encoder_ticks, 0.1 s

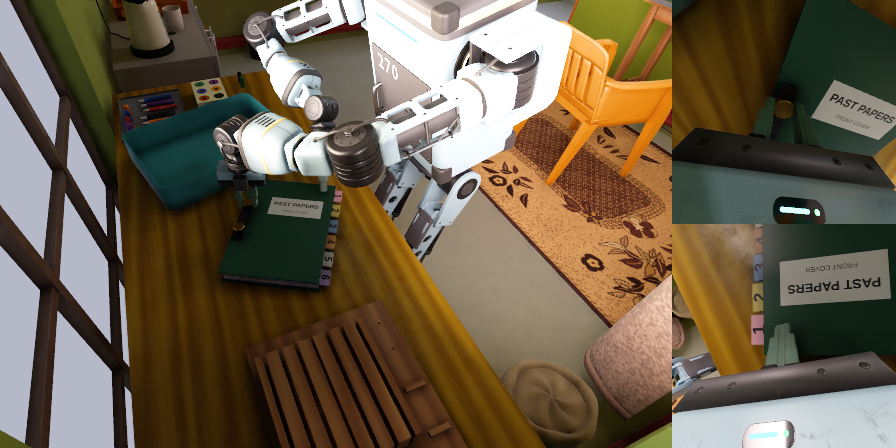R joints 82 31 -112 126 -152 50 50, 302 5 56, 22 53 -82, 92 -40 -1, 0. L joints 88 3 -94 63 79 -78 -53, 510 -15 67, -1 -1 -100, -91 42 0, 25. Torso joints 493. Base. Camera 664 774 813, -32 -61 -73, -90 44 2
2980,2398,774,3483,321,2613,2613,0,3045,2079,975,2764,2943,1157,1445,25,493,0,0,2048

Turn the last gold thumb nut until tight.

2980,2398,773,3480,322,2613,2612,0,3048,2082,969,2775,2942,1169,1141,0,493,0,0,2048
